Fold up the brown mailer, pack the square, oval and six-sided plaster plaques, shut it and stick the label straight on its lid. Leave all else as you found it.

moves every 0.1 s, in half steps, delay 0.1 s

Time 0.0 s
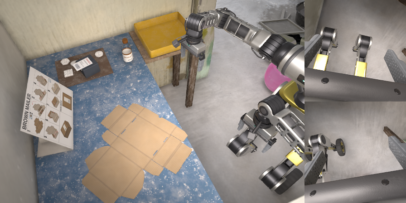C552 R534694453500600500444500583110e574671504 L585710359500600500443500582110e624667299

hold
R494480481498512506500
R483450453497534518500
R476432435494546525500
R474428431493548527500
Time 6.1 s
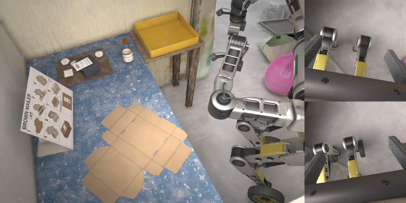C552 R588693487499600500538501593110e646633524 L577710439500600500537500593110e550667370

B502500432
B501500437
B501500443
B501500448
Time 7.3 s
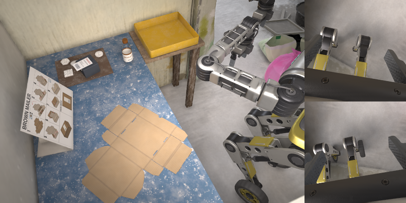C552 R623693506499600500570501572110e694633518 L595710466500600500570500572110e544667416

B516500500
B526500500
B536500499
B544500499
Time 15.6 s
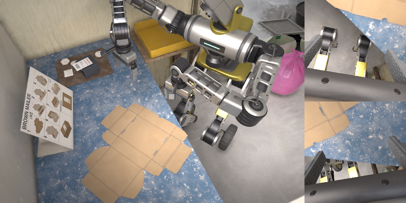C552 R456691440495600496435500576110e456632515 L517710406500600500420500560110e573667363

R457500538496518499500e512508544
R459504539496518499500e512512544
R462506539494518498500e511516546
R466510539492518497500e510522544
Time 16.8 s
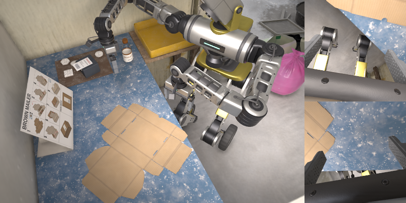C552 R440703459506597479464522591110e461650539 L517710406500600500420500560110e573667363

R512544487491500486500e492548501
R517542480492496487500e490548497
R520540473493492490500e486544489
R525538466493490490500e484540481
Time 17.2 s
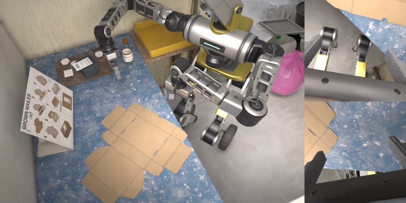C552 R443714455517594472464533588110e458663538 L517710406500600500420500560110e573667363

R527534463494488491500e484540478
R528532461495486494500
R530528460496484495500e479536467
R531524458500484497500e478518462
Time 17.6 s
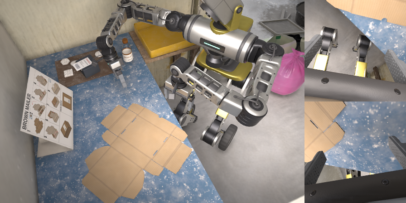C552 R450721447526592471457538582110e454672532 L517710406500600500420500560110e573667363

R528518459500482500500e477500461
R529518464502482501500e480496460
R525514466502482504500e481496459
R523512469501482506500e482488460
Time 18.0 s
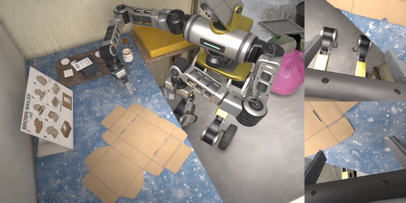C552 R455724439529592475448537577110e451672525 L517710406500600500420500560110e573667363

R517512473502482507500e484482464
R513510479506482509500e486482462
R507508483507484510500e487482463
R505506486507486510500e491478468 Le498500499
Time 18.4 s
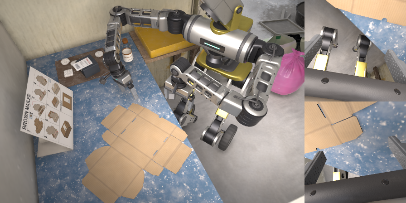C552 R459727433526595481435531570110e447669517 L517710406500600500420500560110e573667363

R500504490506488512500e494474471 Le498500499
R495502494506488512500e496472472
R492500497506490512500e497472480
R490498497506492512500e498472479
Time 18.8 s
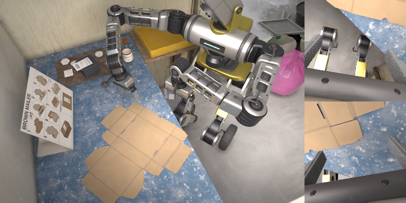C552 R458727431518598489426521564110e446662509 L517710406500600500420500560110e573667363

R488498499506492512500e499472484
R487498501504494511500e501476486
R489498502506496509500e501476488
R488498503506496509500e502478491
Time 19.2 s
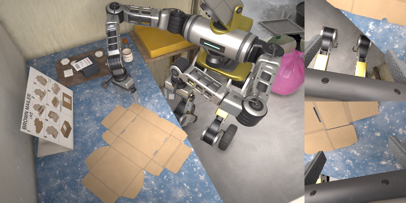C552 R456727431511599493422513561110e446657506 L517710406500600500420500560110e573667363

R488496503504496508500e502484491
R489496502502498507500e502484494
R492498501501498506500e502488494
R494498501502498504500e501492496
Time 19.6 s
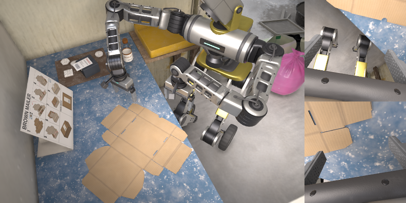C552 R453726432505600496420506560110e446653504 L517710406500600500420500560110e573667363

hold
hold
R500502500500500500463 L496504495500500500487
R500512500 L474524471
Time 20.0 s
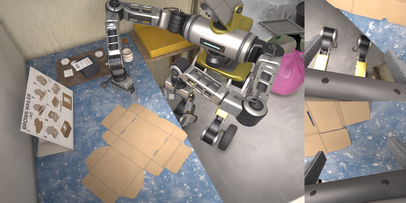C552 R453726432504600497420505559110e446652503 L516710406500600500420500560110e573667363

R500522500500500500460 L449548445500500500483
R500528500500500500460 L437558434
R502528501500500500460 L437558431500500500487
R500526500500500500461 L437558431
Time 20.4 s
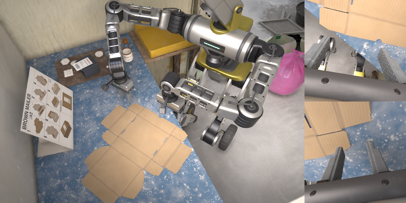C552 R453732432504600497420505559028e446654502 L504722393501600501420500560072e570672364

R499524502 L435558433499500502486
R499514502 L439562435
R500506500 L445566440
L462558460
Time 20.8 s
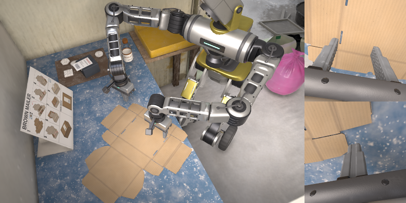C552 R453735432504600497420505559000e445655502 L492734380501600501420500560058e564676368

R500500500 L480546480
L490542493
L497540498
L498524499
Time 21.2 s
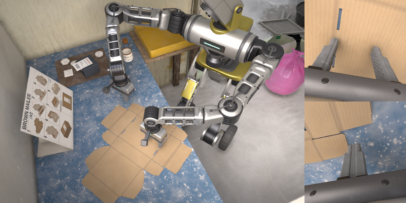C552 R453735432504600497420505559000e445655501 L488744376500600501420500560058e560680373

L500520500
hold
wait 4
R497502498
hold
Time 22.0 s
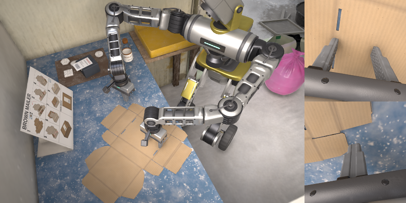C552 R453735432504600497420505559000e445655501 L488744376500600500420500560058e560681373

hold
hold
R498518499e498518503
R498538499e496530502 L500522500
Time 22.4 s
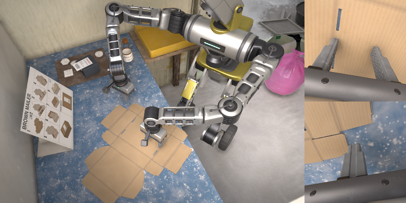C552 R453735432504600497420505559000e445656501 L488744376500600500420500560058e560681373

R499546502
R500540500
R498526499
R500510497
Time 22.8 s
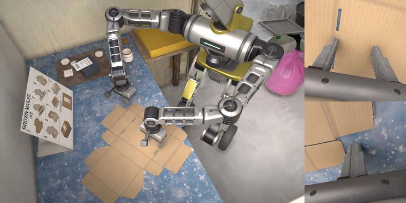C552 R453744433504600497420505559000e445661500 L488744376500600500420500560058e560681373

R505504494
R511504488
R514504488
R511502488500500497500
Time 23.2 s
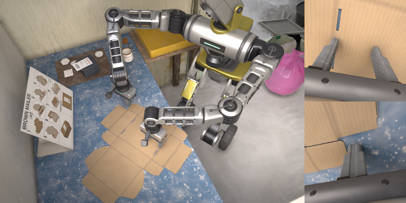C552 R454744432503600497420505559000e445661499 L488744376500600500420500560058e560681373

R508496493496500495500
R504488495493500492500
R505480494493500490500
R507474490491500488500
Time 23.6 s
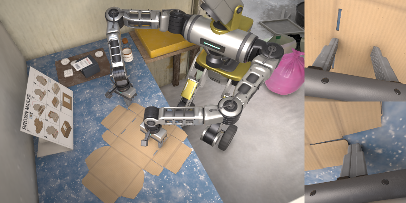C552 R455742431508600494420510559000e445661501 L488744376500600500420500560058e560681373

R511470488491500486500
R515468486489500484500
R520472483487500483500
R527478477486500482500
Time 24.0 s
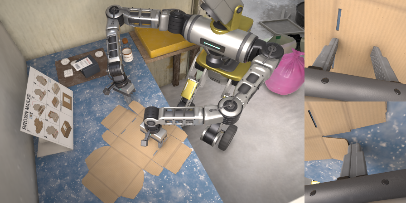C552 R457735429518598487422522559000e445661505 L488744376500600500420500560057e560681373

R537492470486500482500
R544506463489498484500
R548512461493498490500e497500468
R542508466e498490466
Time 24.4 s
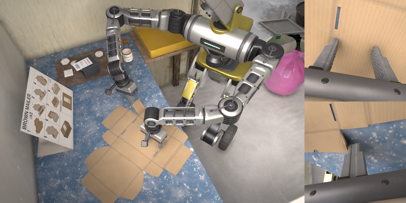C552 R464734424527594480424533556000e445662505 L488744375500600500420500560057e560681373

R535502473e499494472
R531508475
R529516477
R528522479
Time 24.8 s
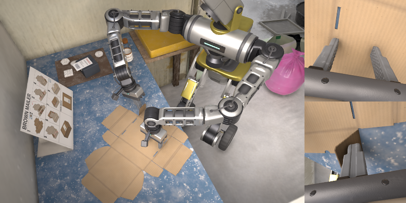C552 R472735418528594479425534556000e445661497 L488744375500600500420500560057e560681373

R523528482
R515530486
R509526492
R502512494503500502500
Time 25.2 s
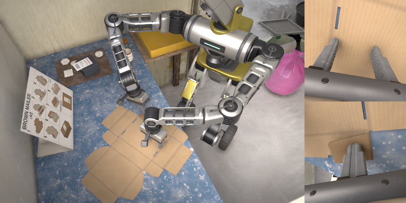C552 R477741414528594479425535556000e445663491 L488744375500600500420500560057e560681373

R493468492511500516500
R479430485520500527500e512440454
R454434464525500533500
R432462445525500533500
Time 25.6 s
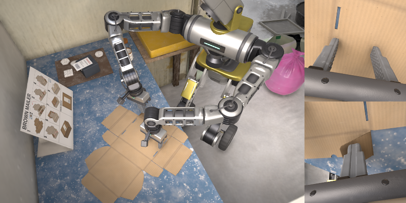C552 R474732412514598489421518558000e446657485 L488744375500600500420500560057e560681373

R417488444516500522500
R406504453
R398516467499500502500e503518482
R396520473494500501500e501522486
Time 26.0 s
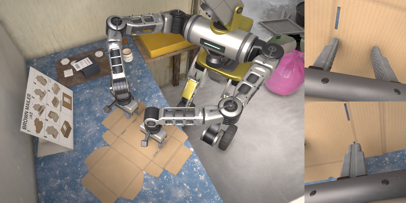C552 R453730400501600499420502560000e450655470 L488744375500600500420500560057e560681373

R396522473493500500500e502528484
R398524477494500498500
R405530477496500499500
R418540480496500499500
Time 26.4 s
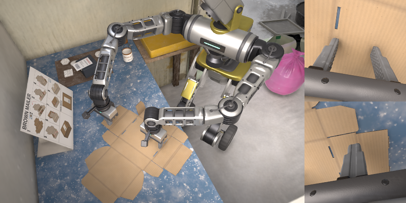C552 R433734396502600495420505560000e450660467 L488744375500600500420500560057e560681373

R446550485
R475554494
R492536497
R496514499499500502500
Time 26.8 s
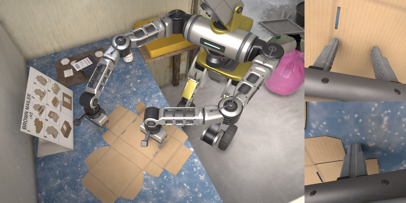C552 R424744393502600494420506560000e454670459 L488744375500600500420500560057e560681373

hold
hold
R506504495500502500500
R514506488500504500500
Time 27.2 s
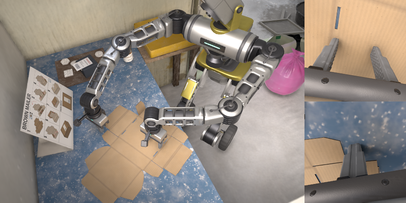C552 R424744393502600493420505560000e454671459 L488744375500600500420500560057e560681373

R515506486
R514504488
R509498492498500496500
R504490495495500494500
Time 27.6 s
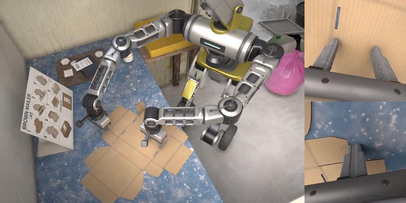C552 R426744392501600493421505561000e454670458 L488744375500600500420500560057e560681373

R506480495492498491500
R508474493488498489500
R512472491487498488500e489484519
R517470487485498487500
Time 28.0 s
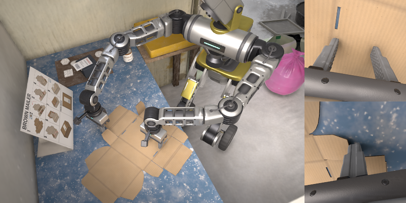C552 R427739391507599487421514560000e453669461 L488744375500600500420500560057e560681373

R523472482483498485500
R528480479483498485500
R537494470485496487500
R546508464486496489500
